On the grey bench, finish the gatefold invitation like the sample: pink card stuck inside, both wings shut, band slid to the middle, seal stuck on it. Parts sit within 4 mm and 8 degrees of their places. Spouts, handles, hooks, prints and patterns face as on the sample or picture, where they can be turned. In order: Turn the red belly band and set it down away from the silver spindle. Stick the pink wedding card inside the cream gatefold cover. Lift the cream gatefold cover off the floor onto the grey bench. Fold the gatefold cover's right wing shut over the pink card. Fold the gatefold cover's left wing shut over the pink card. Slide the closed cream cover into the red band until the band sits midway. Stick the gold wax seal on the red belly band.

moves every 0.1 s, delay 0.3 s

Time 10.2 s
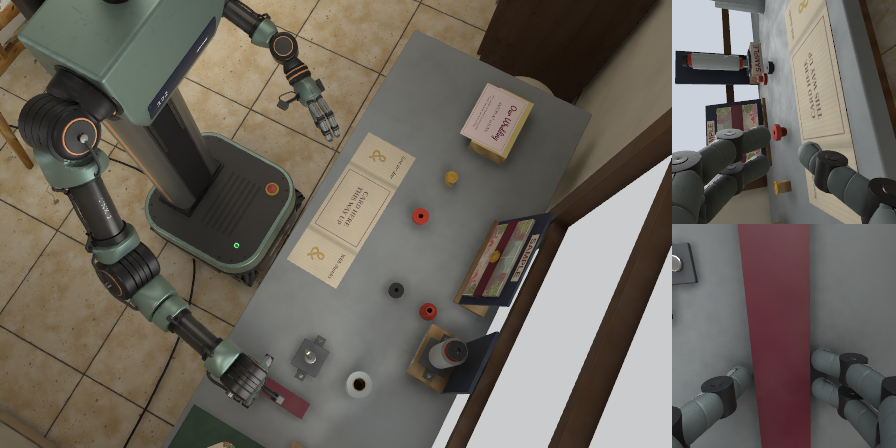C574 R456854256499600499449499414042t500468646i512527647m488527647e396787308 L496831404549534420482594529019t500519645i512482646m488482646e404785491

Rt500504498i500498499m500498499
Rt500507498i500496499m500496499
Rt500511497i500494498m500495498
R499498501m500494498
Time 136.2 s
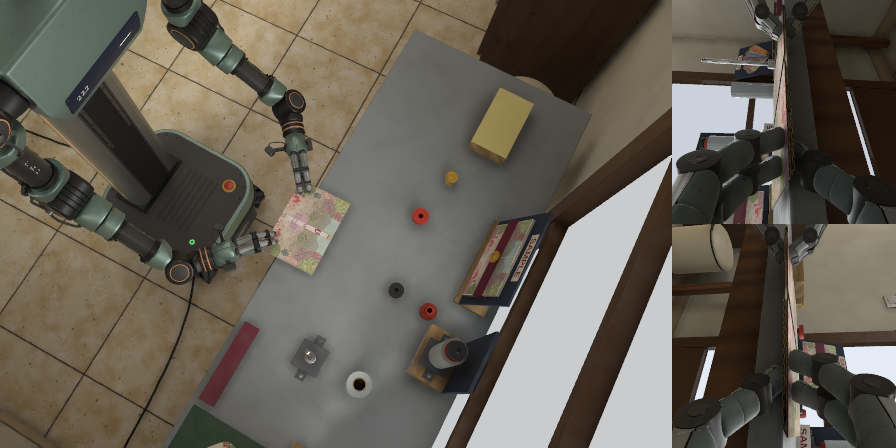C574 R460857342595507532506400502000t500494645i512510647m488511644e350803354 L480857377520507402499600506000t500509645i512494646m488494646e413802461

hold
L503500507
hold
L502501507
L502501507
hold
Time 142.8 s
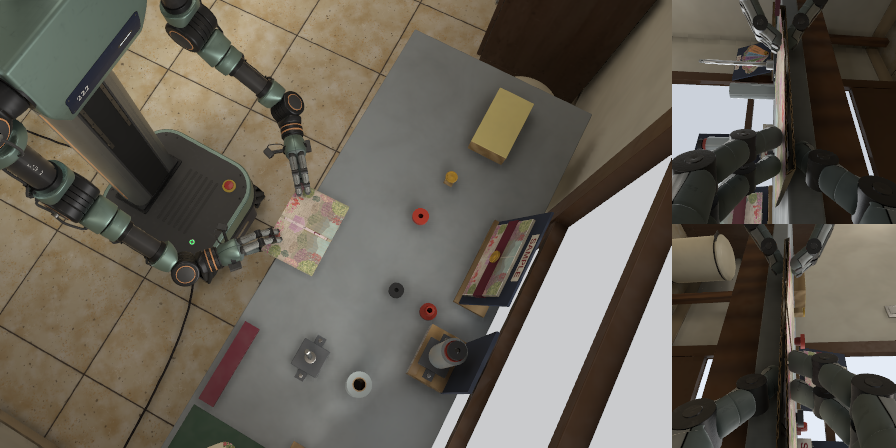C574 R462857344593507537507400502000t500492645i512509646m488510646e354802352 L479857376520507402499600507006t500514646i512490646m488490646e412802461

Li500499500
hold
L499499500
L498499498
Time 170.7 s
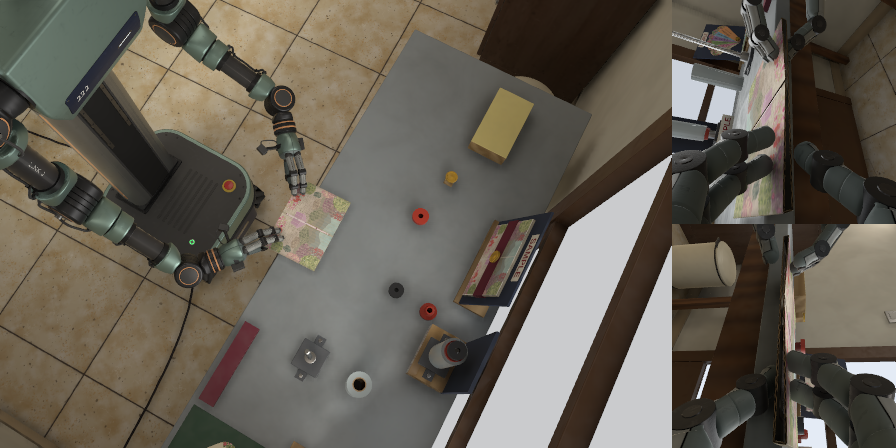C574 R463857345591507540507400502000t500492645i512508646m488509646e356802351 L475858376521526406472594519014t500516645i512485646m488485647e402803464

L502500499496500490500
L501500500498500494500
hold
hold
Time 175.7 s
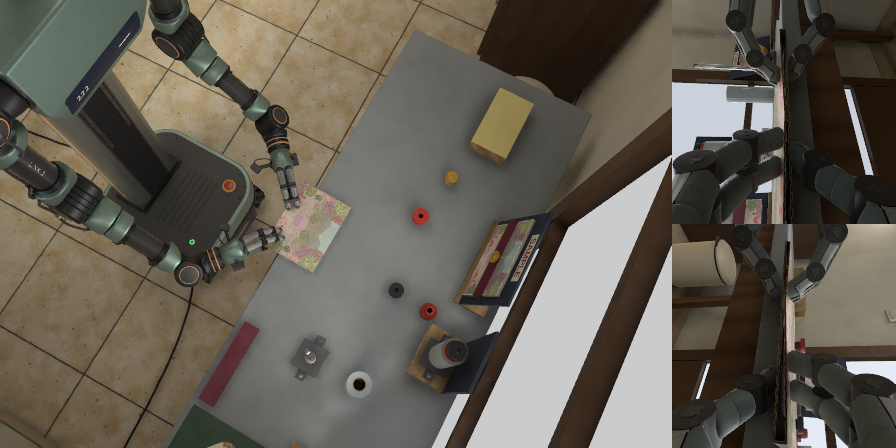C574 R464857345592507539507400503000t500492644i512509646m488509646e356802351 L472857366526508404498600507000t500510645i512493645m488493646e404803455

R503500509 L496497487
R502499508 L496497489
R502499508 L496497490
R502500509 L496497490
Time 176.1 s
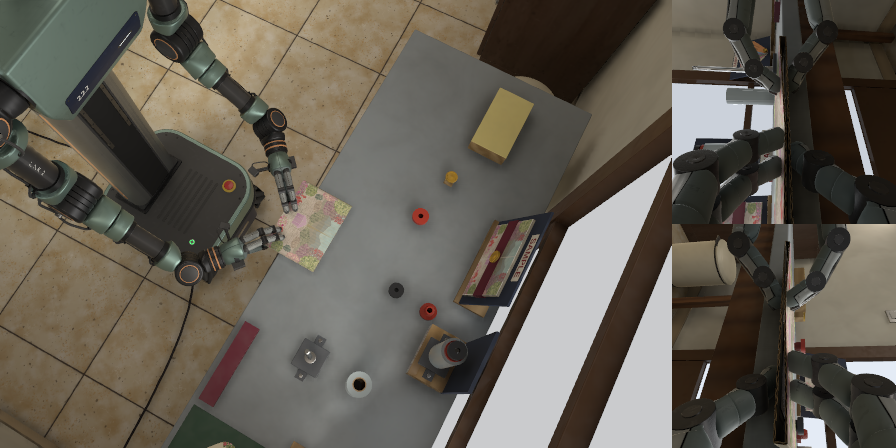C574 R464857346592507539507400503000t500492644i512509646m488509646e356802352 L471857364526508404498600507000t500509645i512494645m488493646e404802453

hold
hold
hold
hold
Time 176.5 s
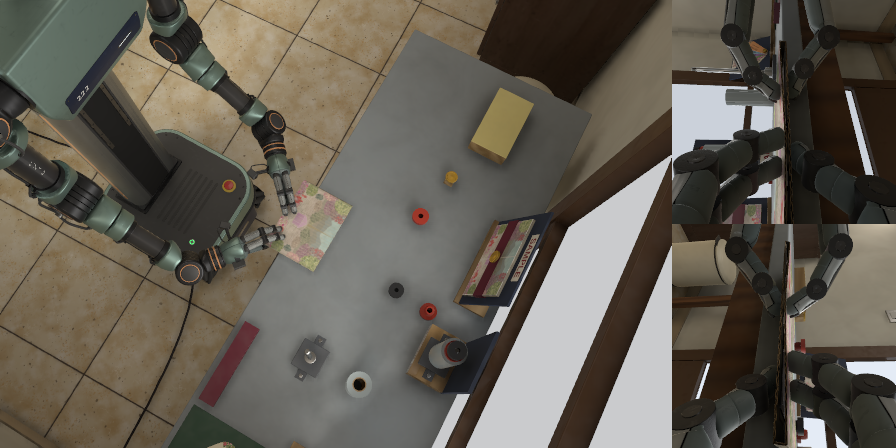C574 R464857346592507539507400503000t500492644i512509646m488509646e356802352 L470857363526508404498600507000t500509645i512494645m488493645e404802452

R501499506 L499497494t500483491i500512495m500512494
R500499505 L499497495t500475485i500518491m500518490
R500500504 L500497496t500474484i500519490m500519490
R499500503 L500497498
R499500502 L500497499
R499500501 L501497499
hold
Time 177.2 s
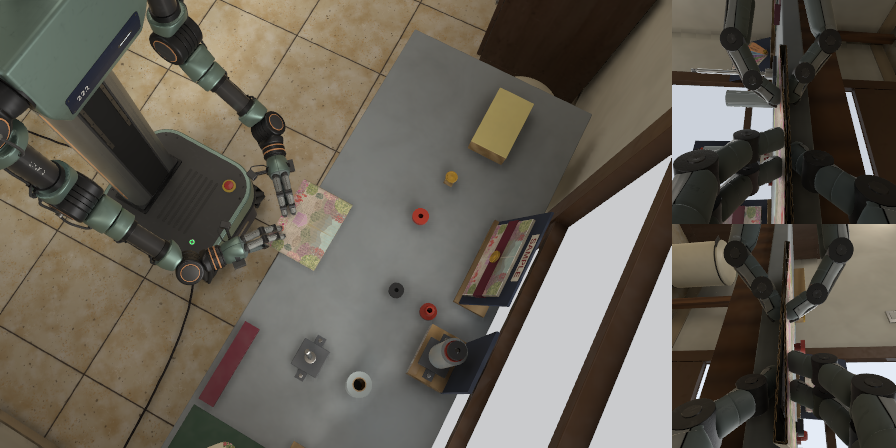C574 R464857346592507539507400503000t500492644i512509646m488509646e356802352 L470857362526507404498600507000t500509644i512494645m488494645e404802452

hold
R498500501
hold
Rt500520489i500483492m500484493
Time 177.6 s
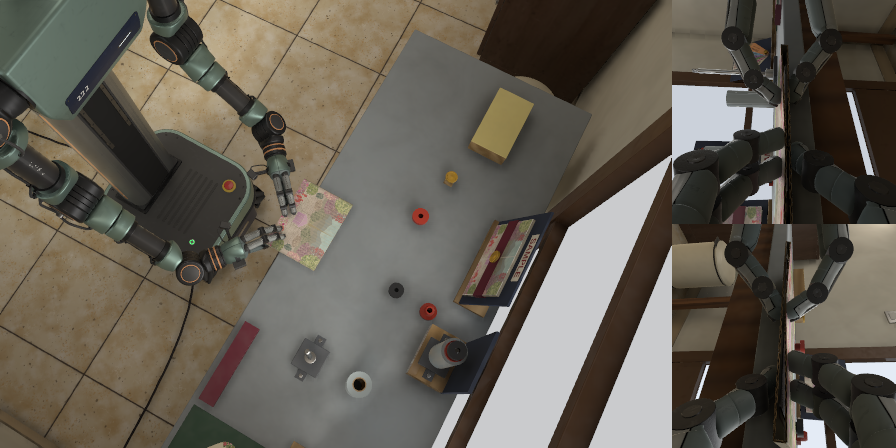C574 R464857346592507540506400502000t500492644i512509646m488509646e357802352 L470857362526507404498600507000t500509644i512494645m488494645e404802452

Rt500507497i500494498m500494498
Rt500499500i500501500m500501500
Rt500498500i500502500m500502500
Rt500497499i500502499m500502499
Rt500496499i500503499m500503499
Rt500495500i500504499m500504500
Rt500495501i500504500m500505501
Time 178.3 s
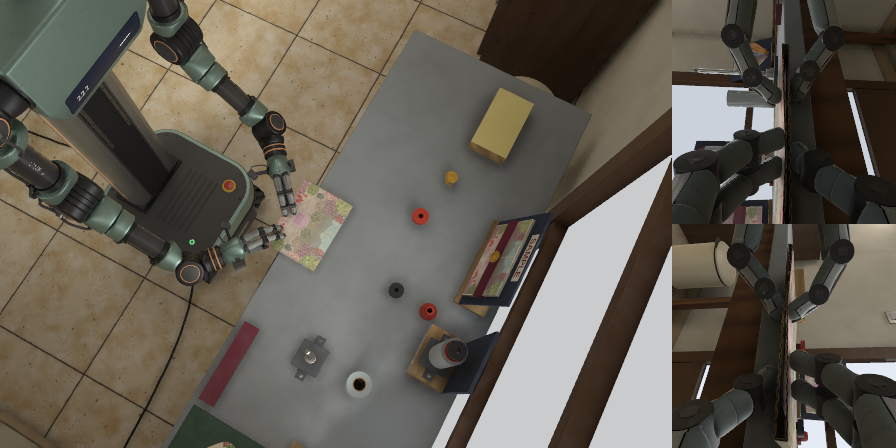C574 R464857346591507540507400503005t500490645i512512647m488512646e356802352 L470857362526507404498600507000t500509644i512494645m488494645e404802452

Ri500502500m500502501
L499500501
Rm500499500
R497498501
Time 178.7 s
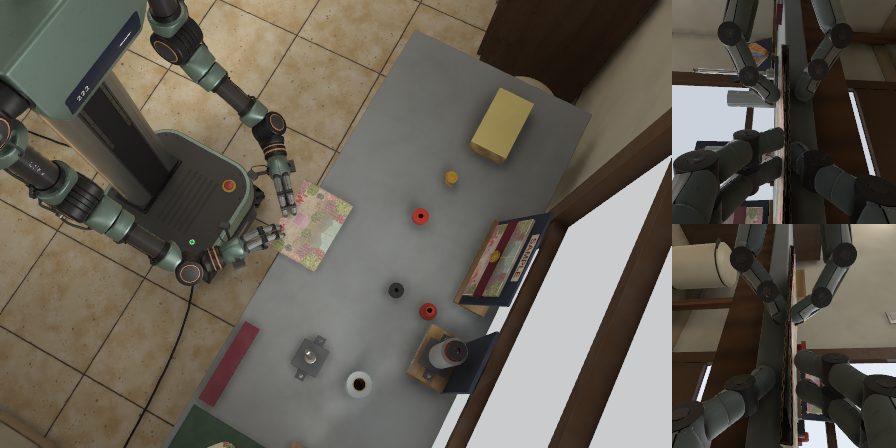C574 R464858346591507540507400502015t500484645i512516646m488516646e356802352 L470857361526507404498600507000t500509644i512494645m488494645e404802452

R494498501
R487499499
R480499497
R475497491
R474495485501501501500
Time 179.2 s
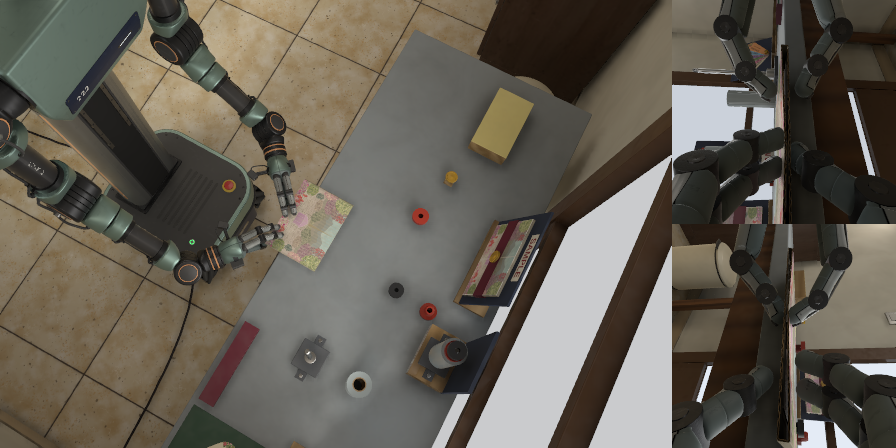C574 R462857346591507540507400503015t500483645i512516646m488516647e355802352 L470857362526507404498600507000t500509644i512494645m488494645e404802452

R481492483504502505500 L499498501
R492488484507503510500 L498497503
R505484491511505515500 L495494507
R514482498513507518500 L493492511
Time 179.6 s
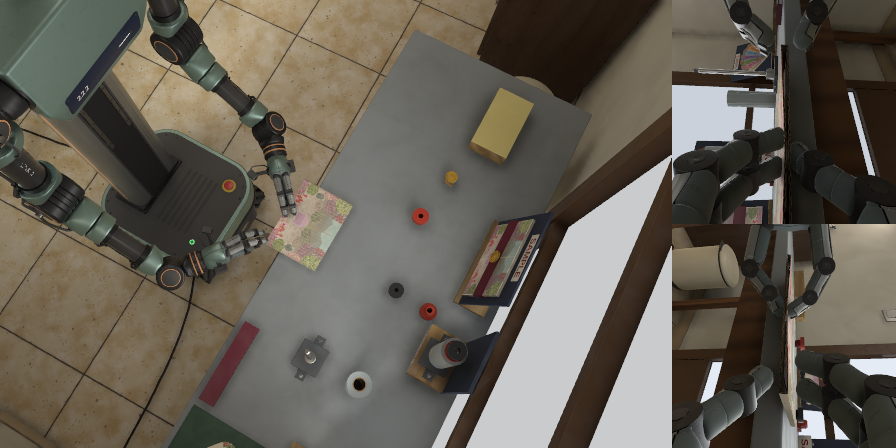C574 R452856342592509539509400501015t500483645i512516646m488516647e346803352 L470857362526507404498600507000t500509644i512494645m488494645e404802452

R518482501514508519500 L491491516499498500500
R519482501514508520500 L490490519499495499500
R520482501515508520500 L489490522499493498500
R520482501515508520500 L488492524498491498500
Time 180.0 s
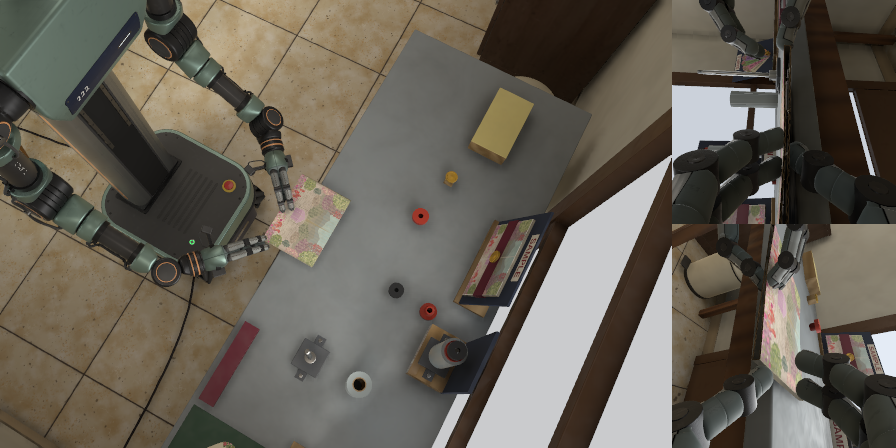C574 R455850338591524535531406483015t500483645i512516646m488516647e339802353 L468854365526507404498600507000t500509644i512494645m488494645e400802454

R521482501515508521500 L488493527498490498500
R522481500516509523500 L488492529497488498500
R523480500517509524500 L487492530497488498500
R522481500516509523500 L487493529497488498500
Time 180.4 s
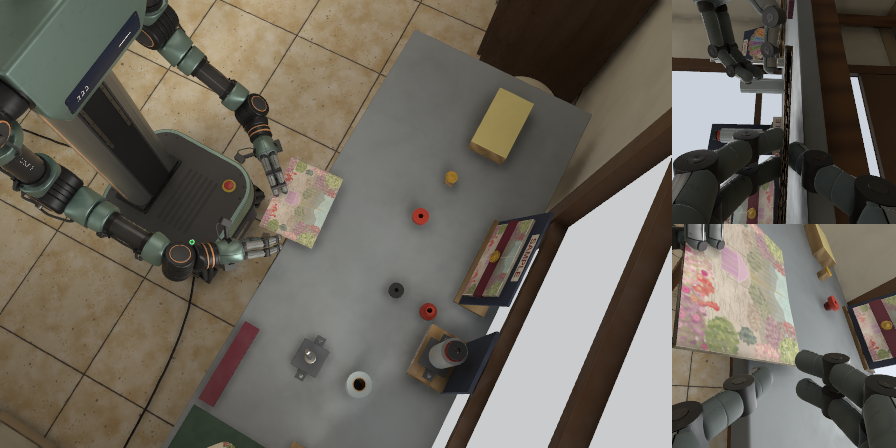C574 R464843338584543532553426459015t500483645i512516646m488516647e344803357 L464851375537505407500600505000t500509644i512494645m488494645e389801461

R521482500515508522500 L488493527498489498500
R515487500512506516500 L492494520498492498500
R509491500508504510500 L494496513499495499500
R503496501 L497498506499497499500
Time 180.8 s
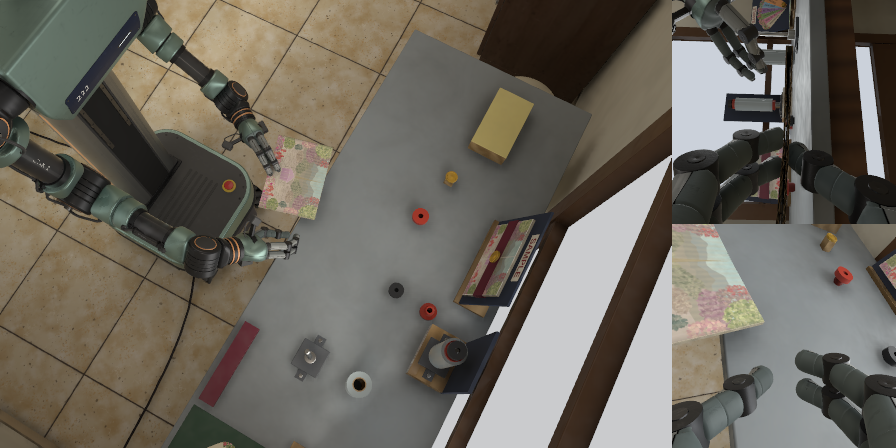C574 R473835338571562535566459437015t500483645i512516646m488516647e360802356 L459848388553500415502600502000t500509644i512494645m488494645e377798468

R501497501501500501500 L498499502
R499499500
hold
hold
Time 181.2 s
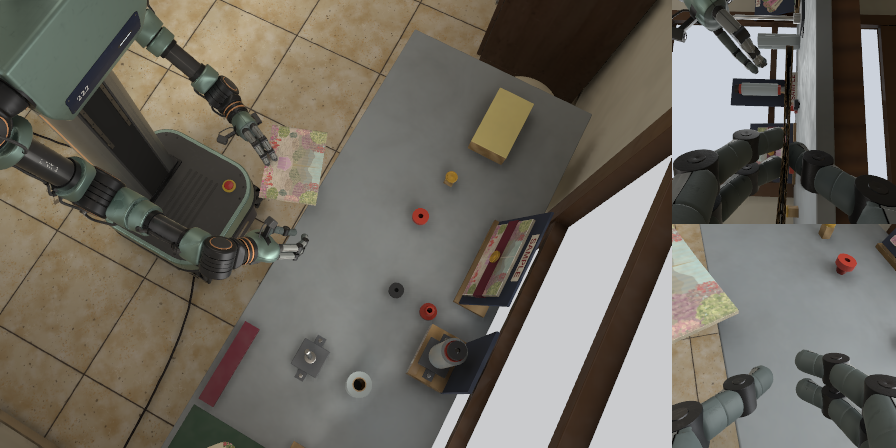C574 R477832338564567538568474431015t500483645i512516646m488516647e370799353 L457847393559498419503600500000t500509644i512494645m488494645e372795471

hold
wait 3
B500498500
B500491500
R498499500 B500480500
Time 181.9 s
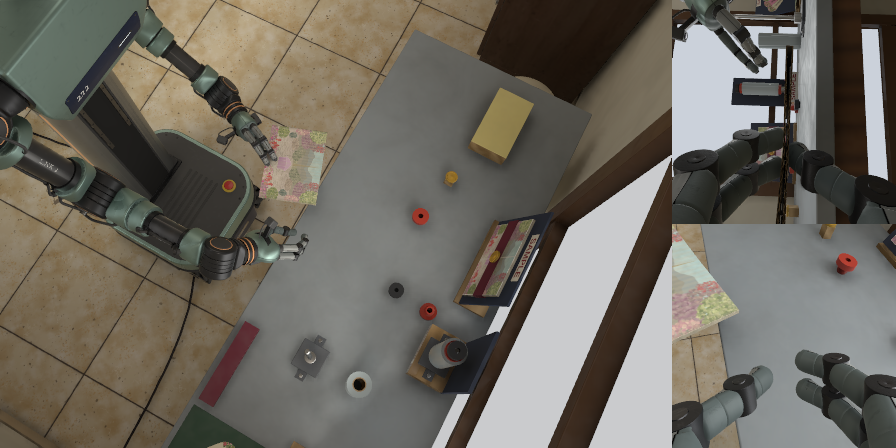C574 R477832338564567538568475431015t500483645i512516646m488516647e370799353 L457847393559498419503600500000t500509644i512494645m488494645e372795470

Lt500476485i500520489 B500469500
B500460501
B500451501
B500445501
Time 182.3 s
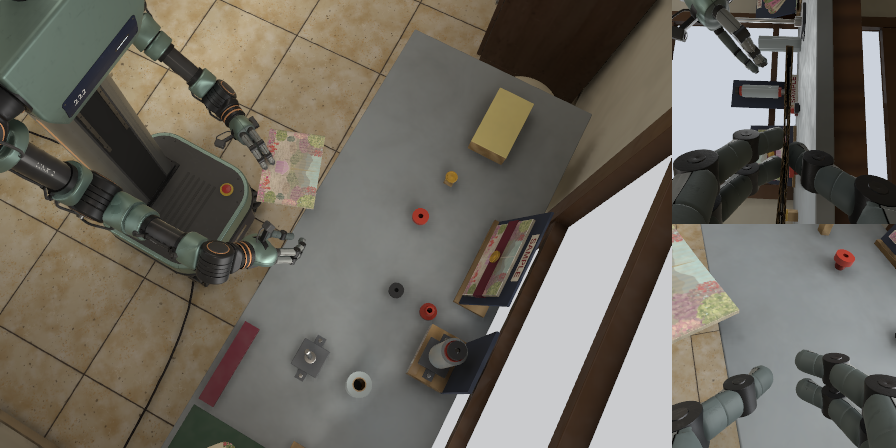C574 R475832334564567538568475431015t500483645i512516646m488516647e368799350 L455847389558498419503600500000t500509644i512494645m488494645e370795467

B499440500
B499436500
B500434501
B500434501
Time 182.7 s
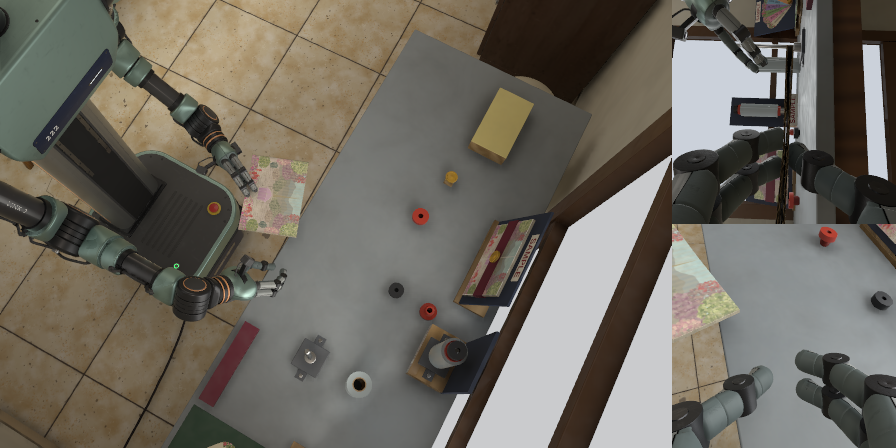C574 R464832314564567538568475431015t500483645i512516646m488516647e358799332 L444847369559498419503600500000t500509644i512494645m488494645e360795449

B500435501
B500436501
B500440501
B500446500
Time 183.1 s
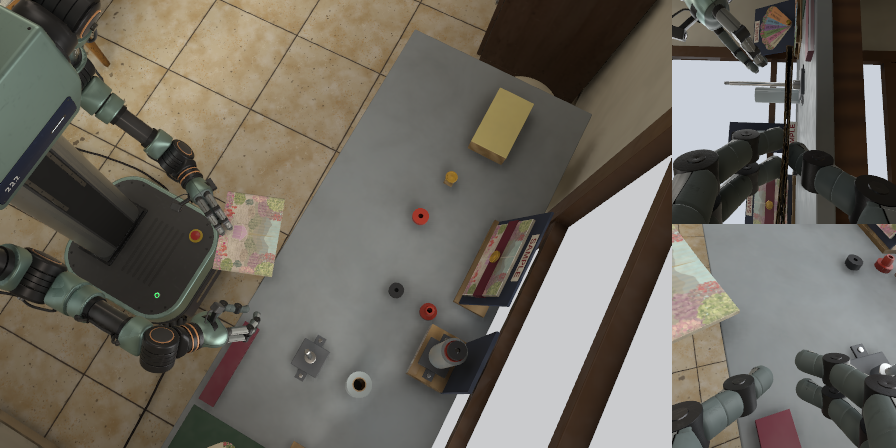C574 R450832289564567539568475431015t500483645i512516646m488516647e344799307 L430847344559498419503600500000t500509644i512494645m488494645e346795424

B500452500
B500462500
B499471500
B500480500
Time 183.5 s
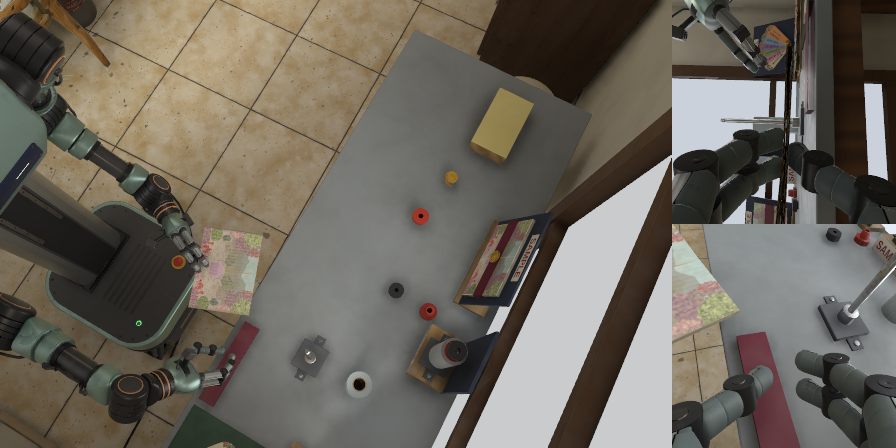C574 R437832266564567539568475432015t500483645i512516646m488516647e331799283 L418847321559498419503600500000t500509644i512494645m488494645e333795401

B500491500
hold
hold
hold
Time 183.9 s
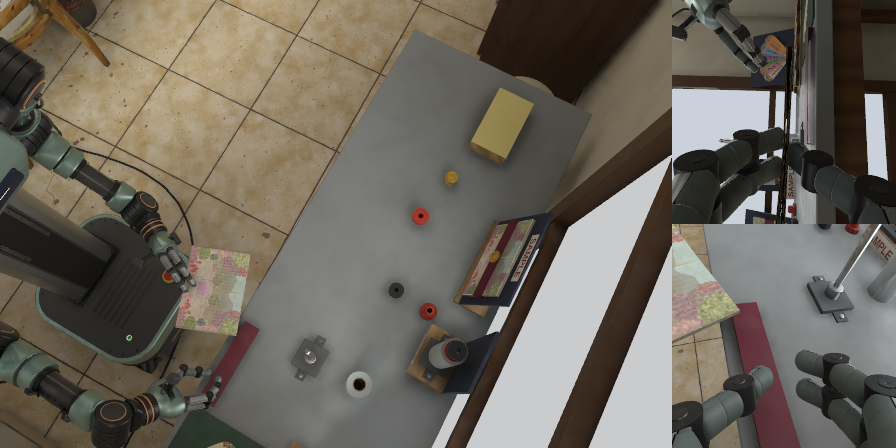C574 R432832256564567539568475432015t500483645i512516646m488516647e325799272 L412847311559498419503600500000t500509644i512494645m488494645e326795389

hold
hold
B500498500
B500491500
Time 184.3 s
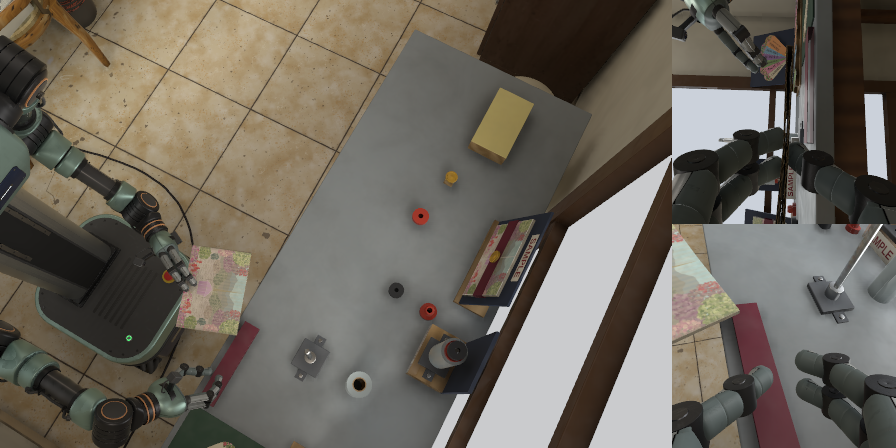C574 R432832257563567539568475432015t500483645i512516646m488516647e325799271 L412847312559498419503600500000t500509644i512494645m488494645e326795389

B500482500
B500480500
B500488500
hold
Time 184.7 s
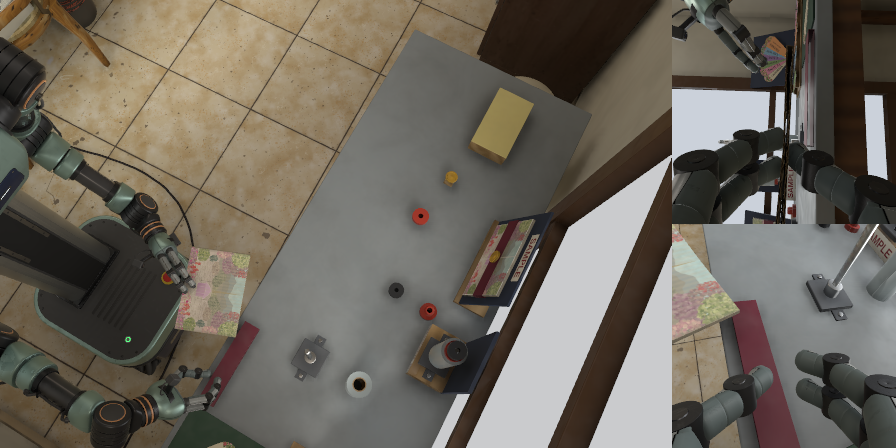C574 R431832255563567538568475432015t500483645i512516646m488516647e324799270 L411847310559498419503600500000t500509644i512494645m488494645e325795387

hold
hold
hold
hold
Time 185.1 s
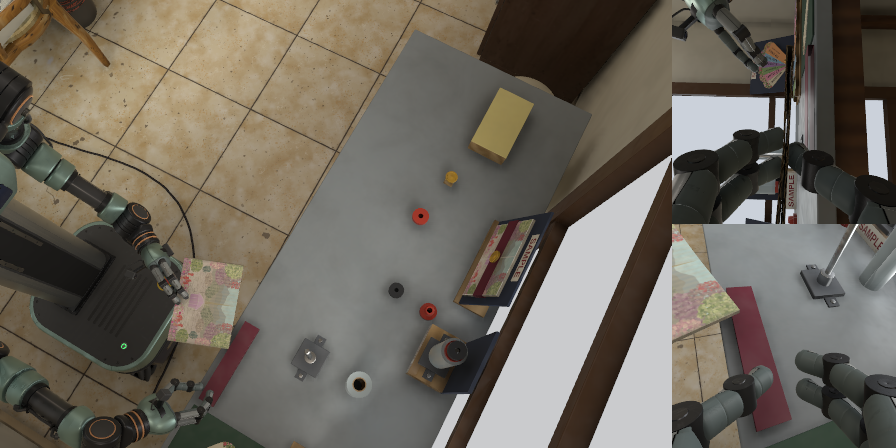C574 R428832250564566539568475431015t500483645i512516646m488516647e321799265 L408847304559498419503600500000t500509644i512494645m488494645e322795382

hold
hold
hold
hold
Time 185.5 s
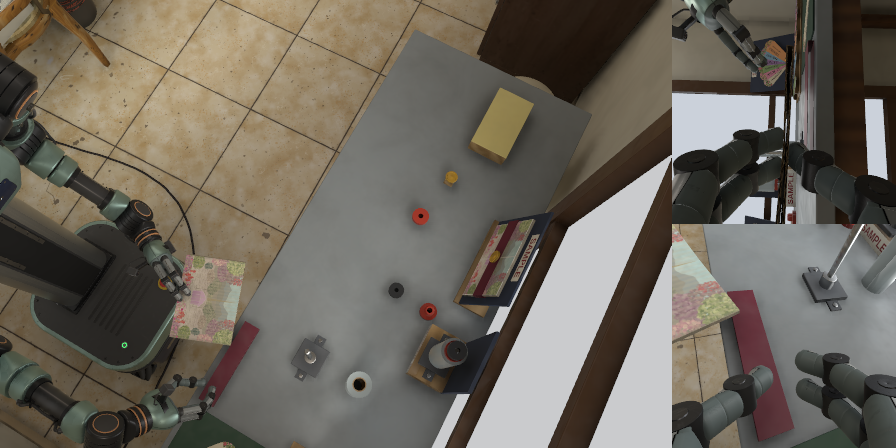C574 R429832251564567539568475432015t500483645i512516646m488516647e321799265 L409847306559498419503600500000t500509644i512494645m488494645e323795383

hold
R500502504t500501500i500499500m500498500 L497500493500504500500
R502505507t500504500i500496500m500495500 L494501485499508500500
R503507509m500495500 L492502476498512500500t500476487i500521489
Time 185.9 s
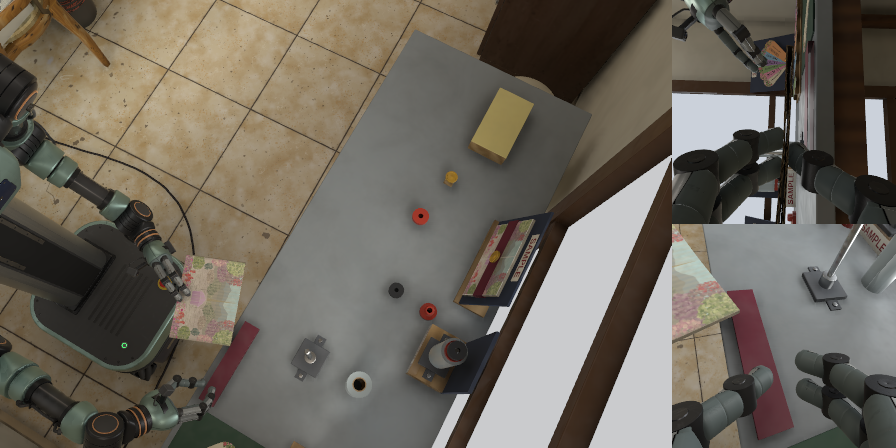C574 R429832251564567539568475432015t500483645i512516646m488516647e321799265 L409847306559498419503600500000t500509644i512494645m488494645e323795383

R503506508t500504500i500496500m500495500 L490504471498515501500
R501503505t500504500i500496500m500495500 L490504469499516501500
Rt500504500i500496500m500495500 L491504471499516500500
R499499500t500504500i500496500m500495500 L493504481500511500500
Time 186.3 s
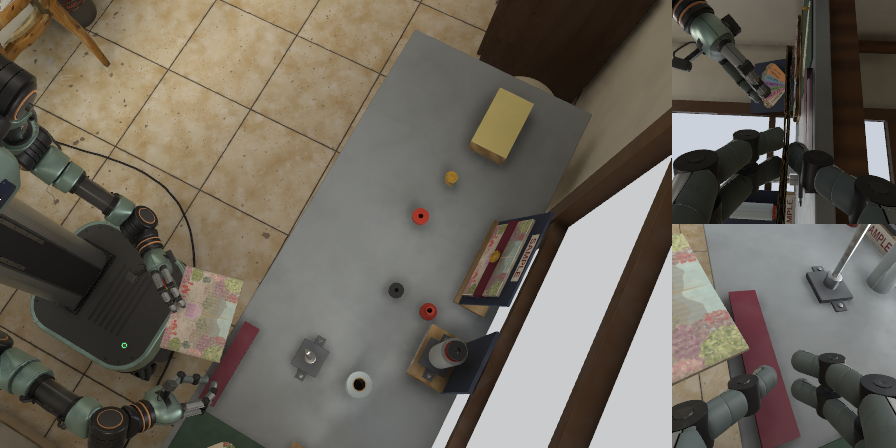C574 R430835254563567539568475432008t500487645i512513646m488512647e322799267 L406848298548497412503600498000t500509644i512494645m488494645e326797380

Rt500504500i500496500m500496500 L496505491501506501500
Rt500504500i500495500 L498508497503502502500
Rt500502499i500498499m500497499 L499510500504500502500
Rt500511495i500492497m500490496 L499511501504500502500
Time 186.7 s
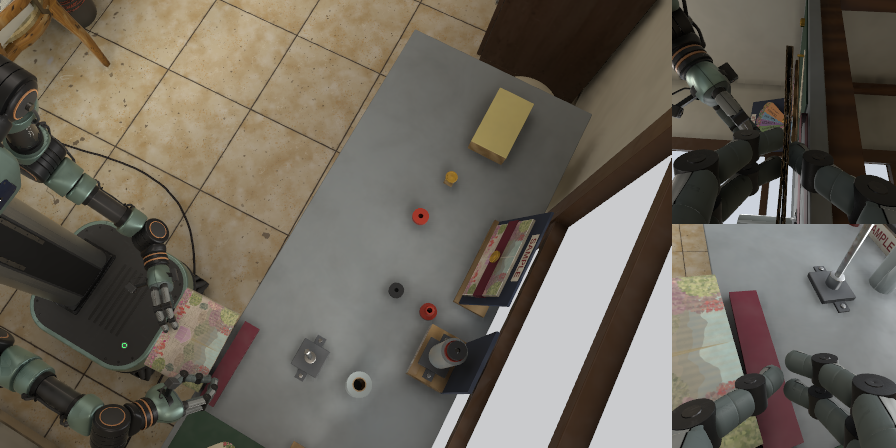C574 R430836255564567539568475432000t500492645i512509646m488506647e322799268 L403850287530496405501600497000t500509644i512494645m488494645e333800375

Rt500520488i500485492m500483491 L500511500504500502500
Rt500522487i500483491m500482490 L500512500504500501500
Rt500514492i500489495m500488494 L499511501504500501500
Rt500506497i500495498m500494497 L499509501504500501500
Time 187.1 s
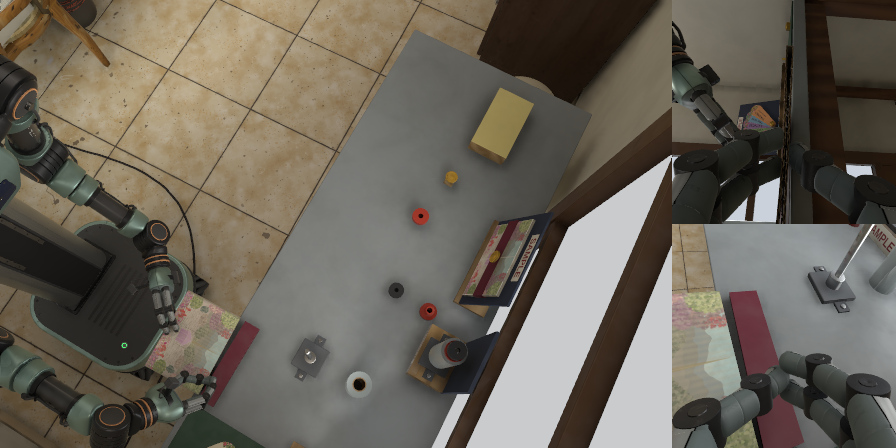C574 R430835255564567539568475432000t500496644i512504645m488503646e322799268 L402855287529503404498600502000t500509644i512494645m488494645e335800374

Rt500500499i500501500m500499499 L499506501503500501500
Rt500497501i500502501m500501500 L499503500
Lt500475485i500519489
Rt500499500 L499500500500500501500
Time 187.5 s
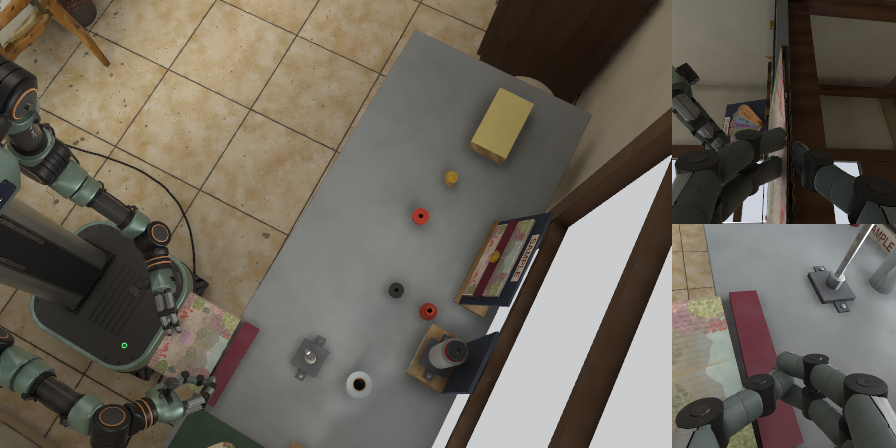C574 R430835255564567539568475432000t500497643i512503645m488502646e322799268 L402860287529508405496600507000t500510645i512495645m488494645e336800373

hold
hold
R499514500
R499529500
R499531500499501500500
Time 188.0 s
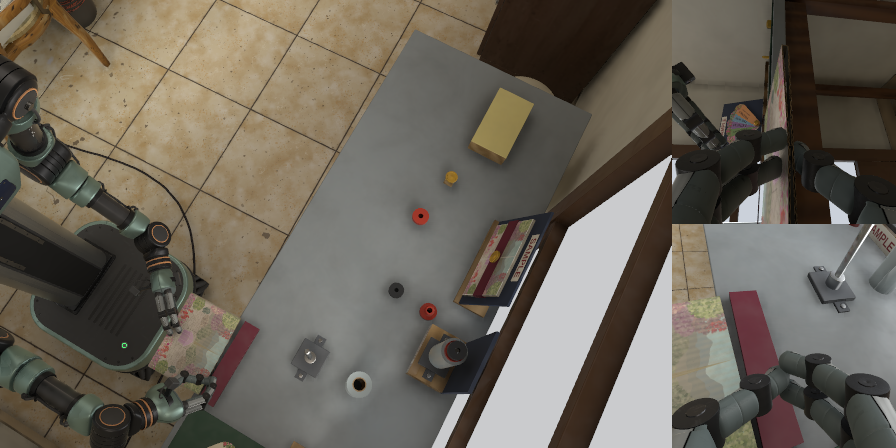C574 R430835255564567539568475432000t500495644i512505646m488503646e322799268 L402860286529509405496600508000t500510645i512495645m488494645e336801373

R499524500m500499500
R498517501i500499500 L500499500
R499510500 L501499500
R500504500 L502499499
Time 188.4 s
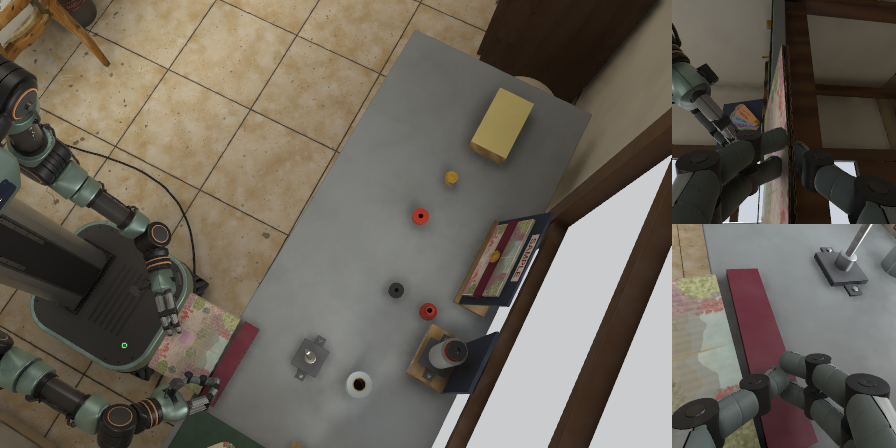C574 R430846254564567538568474431000t500495644i512505646m488503646e322799267 L402860286529509405496600508000t500510645i512495645m488494645e336801373

Rt500501500 L503500498
L503500497
L502499497
L501499496
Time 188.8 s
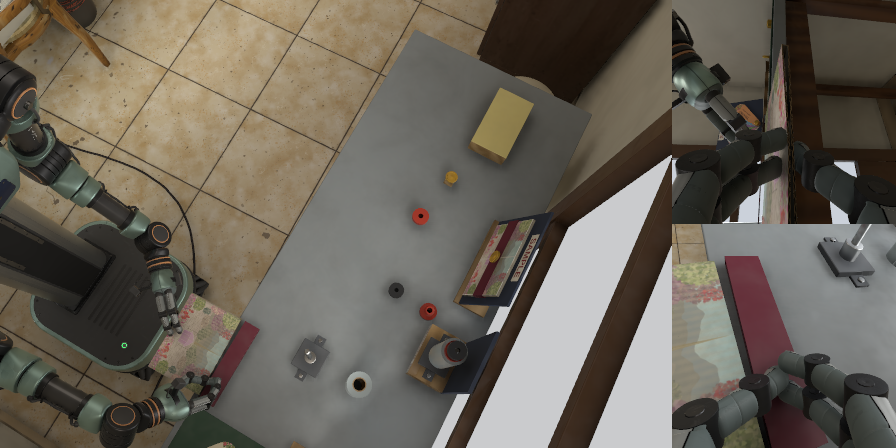C574 R430850254564567538568474431000t500495644i512504646m488502646e322799267 L403860286529509405496600508000t500510645i512495645m488494645e337801373

L501499495
L501499495
L501499496
L503499497
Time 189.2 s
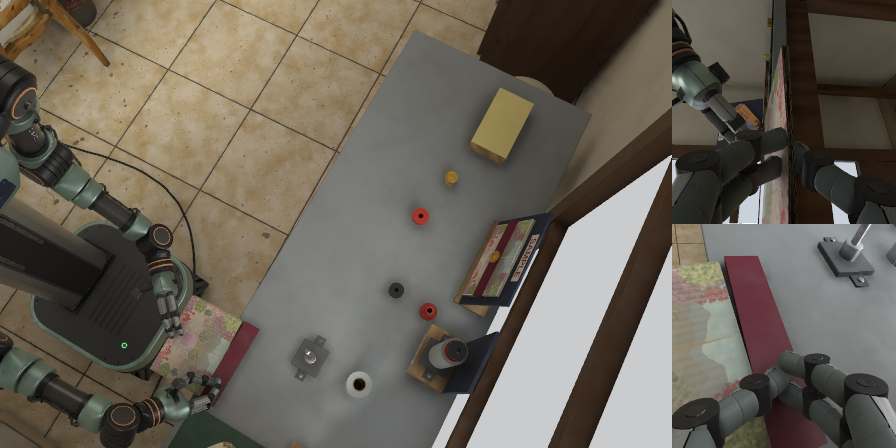C574 R430850254564567538568474431000t500495644i512504646m488502645e322799267 L404860285529509405496600508000t500510645i512495645m488494645e337801372

L505498498501501500500
L508497499501502500500
Rt500500499 L510496500500503501500
Rm500501501 L510496500500503501500
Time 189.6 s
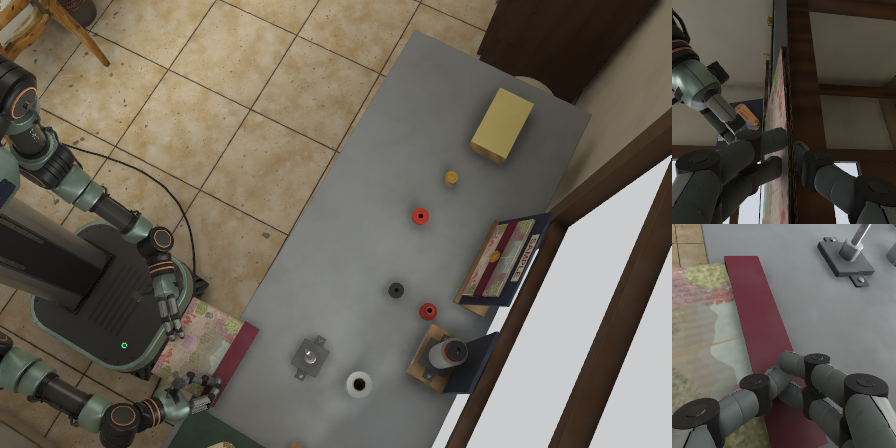C574 R430850254564567538568474431000t500495644i512504646m488502645e322799267 L405860283529509405496600508000t500510645i512495645m488494645e338801371

L508496501500503500500
hold
R498503501
hold
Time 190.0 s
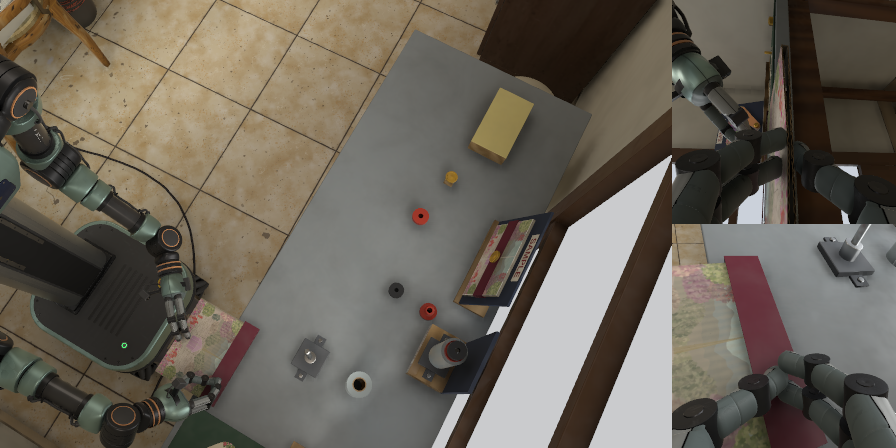C574 R430850254564567538568474431000t500494643i512504646m488502645e322799267 L409858283526510404495600509000t500510645i512495645m488494645e342802371

hold
L502499499500500499500
L505498497
L509497495499500499500
L513496493499500498500
